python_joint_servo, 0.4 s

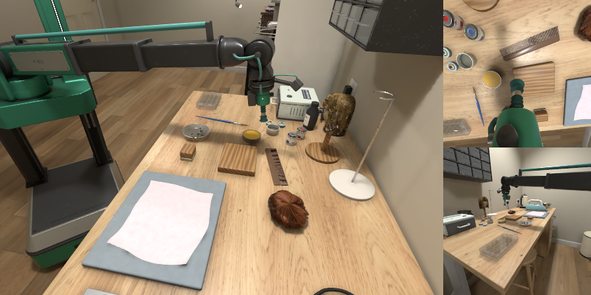R joints -41 97 214 206 0 -87 -10, 746 611 859, 13 11 -99, 77 -63 3, 40. Torso joints 441. Camera 1188 177 1190, -68 44 -58, 53 85 3
arm.servo_j([-0.721, 1.691, 0.214, 0.206, -0.002, -1.518, -0.166])
arm.gripper.move(0.040)
torso.move(0.441)

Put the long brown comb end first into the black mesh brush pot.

arm.servo_j([-0.740, 1.633, 0.242, 0.234, -0.002, -1.621, -0.168])
